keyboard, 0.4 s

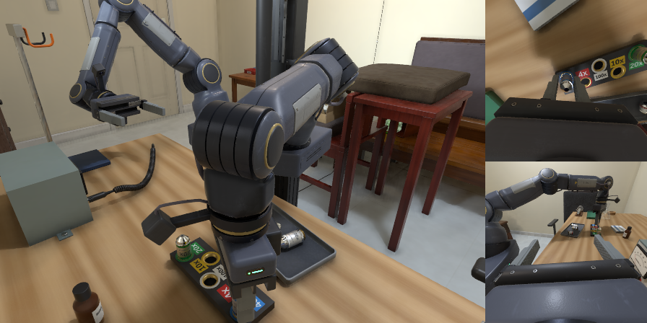R -247 221 695, 83 7 -56, -55 -7 -83, 110. L -6 332 266, 0 100 0, -27 0 96, 29. Camera 370, -1 45 89, 100 1 0

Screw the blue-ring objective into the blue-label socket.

L> q27 x11
